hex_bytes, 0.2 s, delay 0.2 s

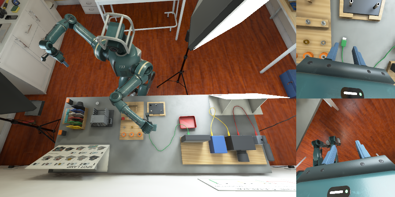R -741 905 706, 0 100 0, -83 0 56, 60. L -33 1065 211, 5 97 25, 99 -1 -16, 43. Base. Camera 1143, -4 92 38, 100 4 0

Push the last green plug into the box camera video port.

8008008008008008007528008008008008008009AE800800800
